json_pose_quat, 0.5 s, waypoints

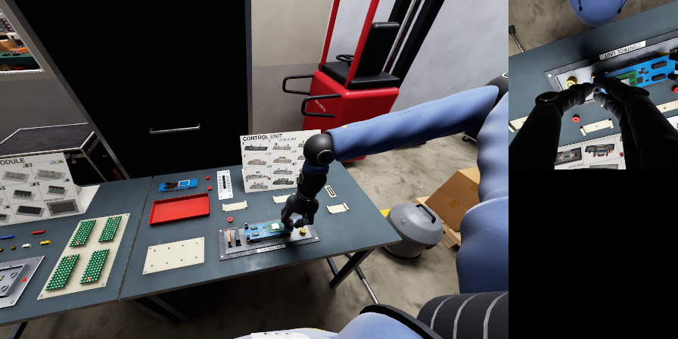R 491 -256 112, 3 6 -100, 35 93 7, 0, tips 0 -11 177, 15 10 179, -15 11 178. Base. Head -12 43. Camera 137 -24 778, 71 -14 -68, -20 -98 0
{"arm": {"position": [0.491, -0.256, 0.112], "rotation": [0.007, 0.181, 0.983, 0.033], "gripper": 0.000, "thumb": [0.000, -0.011, 0.177], "index": [0.015, 0.010, 0.179], "middle": [-0.015, 0.011, 0.178]}, "base": [0.000, 0.000, 0.000], "head": [-0.202, 0.749]}

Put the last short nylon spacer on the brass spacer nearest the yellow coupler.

{"arm": {"position": [0.492, -0.256, 0.081], "rotation": [0.008, 0.180, 0.983, 0.034], "thumb": [0.000, -0.007, 0.174], "index": [0.015, 0.005, 0.176], "middle": [-0.015, 0.008, 0.177]}, "head": [-0.204, 0.750]}
